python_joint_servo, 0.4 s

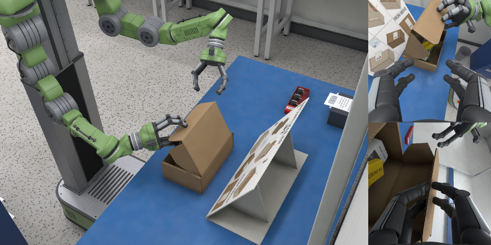R joints 14 -8 38 70 111 -71 -84, 638 -107 194, 68 73 10, -32 17 93, 0, tips 18 -3 144, 18 11 145, -18 12 145, -18 -2 145. L joints 9 8 64 44 95 -129 73, 611 97 199, 20 -71 -67, -95 -30 3, 64, tips 19 40 146, 18 -40 146, -18 -40 147, -18 39 146. Torso joints 763. Base. Camera 1199 -896 1180, -41 58 -71, 84 54 -5
right.servo_j([0.239, -0.147, 0.667, 1.215, 1.942, -1.240, -1.459])
right.gripper.move(0.000)
right.move_thumb(0.018, -0.003, 0.144)
right.move_index(0.018, 0.011, 0.145)
right.move_middle(-0.018, 0.012, 0.145)
right.move_ring(-0.018, -0.002, 0.145)
left.servo_j([0.159, 0.143, 1.116, 0.773, 1.662, -2.252, 1.271])
left.gripper.move(0.064)
left.move_thumb(0.019, 0.040, 0.146)
left.move_index(0.018, -0.040, 0.146)
left.move_middle(-0.018, -0.040, 0.147)
left.move_ring(-0.018, 0.039, 0.146)
torso.move(0.763)
base.move(0.000, 0.000, 0.000)

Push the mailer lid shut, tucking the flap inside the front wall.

right.servo_j([0.238, -0.150, 0.667, 1.214, 1.937, -1.245, -1.452])
right.move_thumb(0.018, 0.005, 0.140)
right.move_index(0.018, -0.005, 0.138)
right.move_middle(-0.018, -0.005, 0.138)
right.move_ring(-0.018, 0.019, 0.132)
left.servo_j([-0.046, 0.521, 0.967, 0.581, 1.360, -2.137, 1.427])
left.move_middle(-0.018, -0.041, 0.147)
left.move_ring(-0.018, 0.040, 0.146)
